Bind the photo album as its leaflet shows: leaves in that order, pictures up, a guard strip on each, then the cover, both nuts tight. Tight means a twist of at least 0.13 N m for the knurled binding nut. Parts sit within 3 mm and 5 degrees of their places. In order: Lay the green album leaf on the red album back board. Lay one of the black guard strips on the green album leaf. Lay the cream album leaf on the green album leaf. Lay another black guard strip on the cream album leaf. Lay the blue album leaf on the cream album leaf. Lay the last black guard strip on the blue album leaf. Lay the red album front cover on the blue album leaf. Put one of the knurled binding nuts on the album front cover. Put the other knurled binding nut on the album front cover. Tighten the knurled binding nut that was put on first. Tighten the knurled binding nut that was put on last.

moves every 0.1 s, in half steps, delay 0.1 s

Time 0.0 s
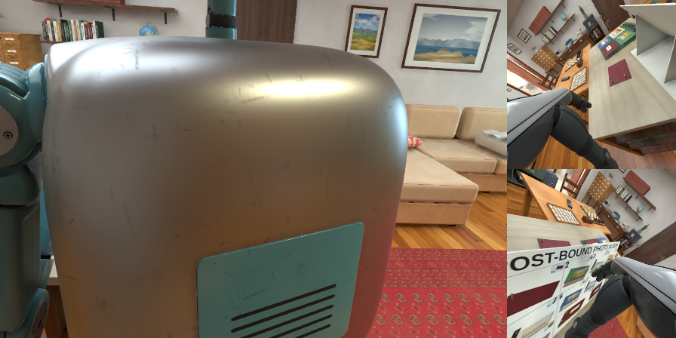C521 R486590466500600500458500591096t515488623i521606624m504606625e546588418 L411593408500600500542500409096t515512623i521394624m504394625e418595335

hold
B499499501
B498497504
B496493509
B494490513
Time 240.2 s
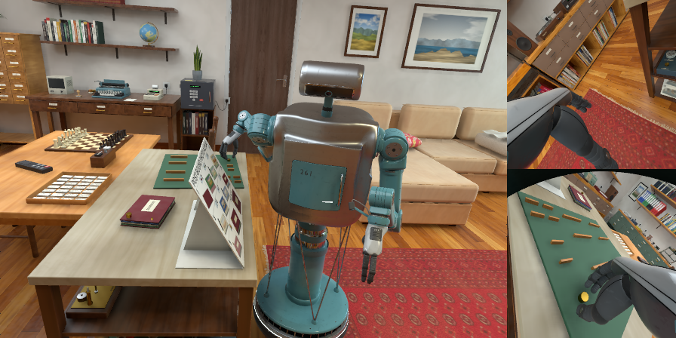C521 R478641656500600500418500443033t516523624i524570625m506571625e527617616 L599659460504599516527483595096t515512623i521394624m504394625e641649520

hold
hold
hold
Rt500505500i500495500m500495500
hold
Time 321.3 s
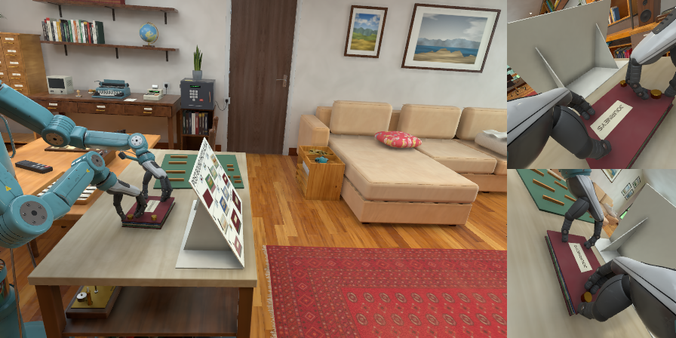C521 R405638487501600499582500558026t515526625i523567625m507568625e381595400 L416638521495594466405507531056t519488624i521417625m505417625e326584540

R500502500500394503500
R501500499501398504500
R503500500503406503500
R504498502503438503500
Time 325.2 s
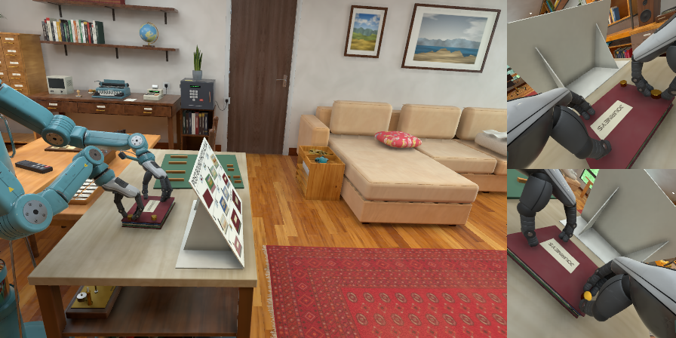C521 R405638487501600500600499500018t516531623i524562625m506564625e371601415 L416638521495594466405507531056t519488624i521417625m505417625e326584540

Ri500505500
Ri500501500
R500502500499492501500
R500500500499482501500
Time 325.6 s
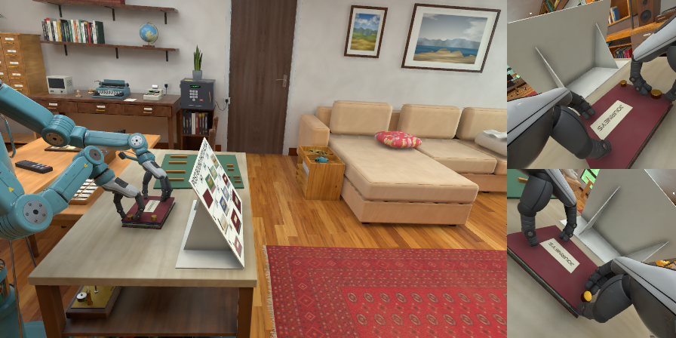C521 R404638487500600500600500503026t515526624i524568625m506567625e371601414 L416638521495594466405507531056t519488624i521417625m505417625e326584540

R503500500500456500500
R503500500500422500500e543476428
R503502500500400500500
R500502500501392501500
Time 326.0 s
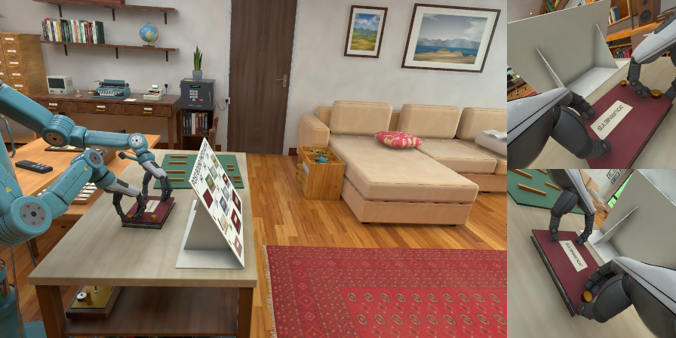C521 R405638487501600499591500541026t515526624i524568625m506567625e376599406 L416638521495594466405507531056t519488624i521417625m505417625e326584540

R499500501501392501500
R500500500500392503500
R501500499500396503500
R503500500501402504500
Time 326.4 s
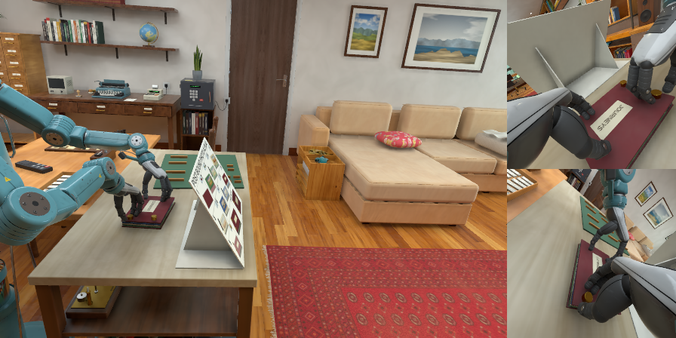C521 R404638487501600499536501593026t515526624i523568625m506567625e388588393 L416638521495594466405507531056t518488624i521417625m505417625e326584540

R504500502503420503500
R504500502501456501500
R501500501501486501500
hold
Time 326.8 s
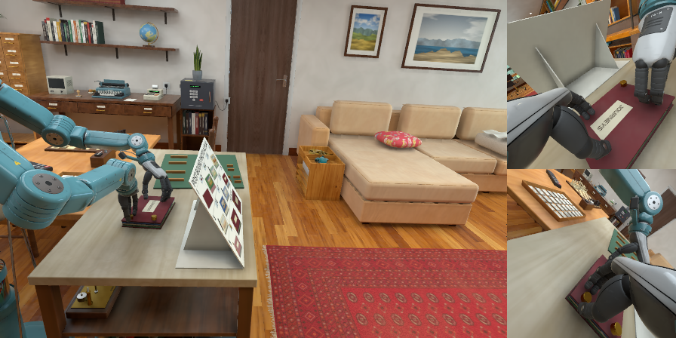C521 R405638487500600500490500600026t515526624i524568625m506567625e397578394 L416638521495594466405507531056t518488624i521417625m505417625e326584540

R501500499500500500500
hold
Rt500501500m500499500
Rt500504500i500496500m500495500
R501502501
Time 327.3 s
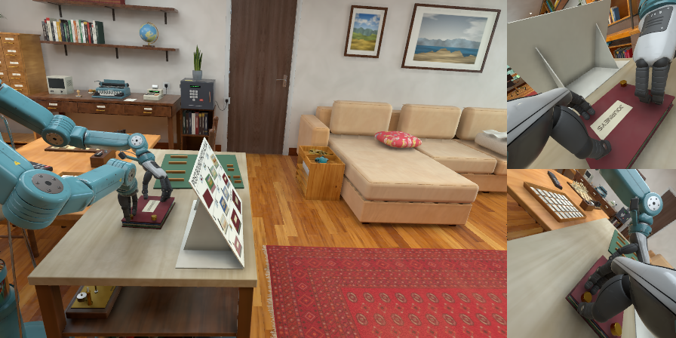C521 R405638487500600500490500600026t515526624i524568625m506567625e397578394 L416638521495594466405507531056t518488624i521417625m505417625e326584540

Rt500504500i500496500m500495500
Rt500503500i500496500m500495500
Rt500503500i500496500m500495500
Rt500499500i500496500m501500500
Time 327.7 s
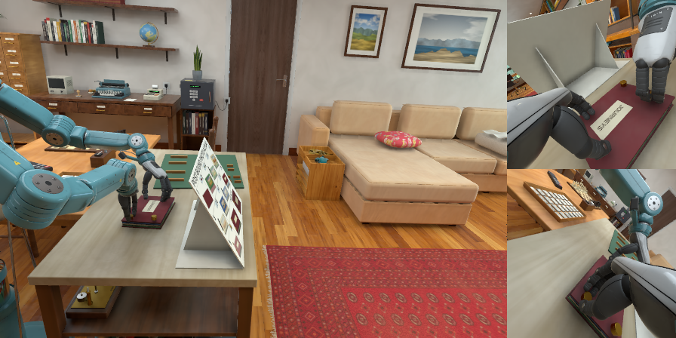C521 R405638487500600500490500600016t515531624i524563625m506561625e397578394 L416638521495594466405507531056t518488624i521417625m505417625e326584540

Ri500496500
Ri500496500
Rt500504500i500499500m500497499
Rt501516495i499494497m499491496
